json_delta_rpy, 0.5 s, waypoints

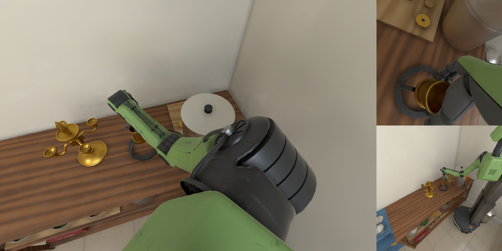R 561 -213 178, 35 32 -88, -70 -53 -48, 75, tips 15 2 125, 24 92 125, 6 91 125, -10 43 56. Base. Camera 95 -55 838, 35 -44 -83, -78 -63 0

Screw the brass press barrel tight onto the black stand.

{"arm": {"position": {"x": -0.3, "y": -0.8, "z": 0.1}, "rotation": {"roll": -1.7, "pitch": -3.8, "yaw": 57.9}, "grip": 0.88, "thumb": {"thumb_x": 0.1, "thumb_y": -4.5, "thumb_z": -0.1}, "index": {"index_x": 0.1, "index_y": 4.8, "index_z": 0.1}, "middle": {"middle_x": 0.0, "middle_y": 4.3, "middle_z": -0.1}, "ring": {"ring_x": 0.0, "ring_y": -3.2, "ring_z": 9.7}}, "base": {"forward": -0.1, "left": 0.0, "turn_left": 0.0}}
